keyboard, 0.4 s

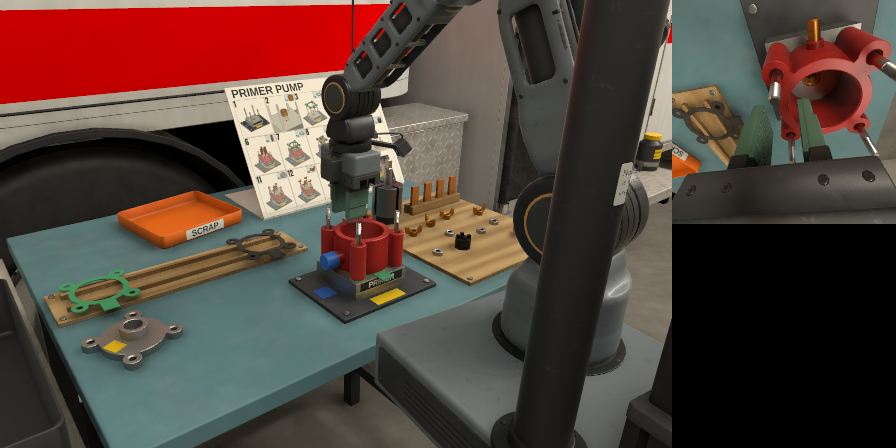R 24 346 881, 0 100 0, 59 0 -81, 28. Base. Camera 466, 0 39 92, 100 -1 0

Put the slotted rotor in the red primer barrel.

> d24 r30 w65
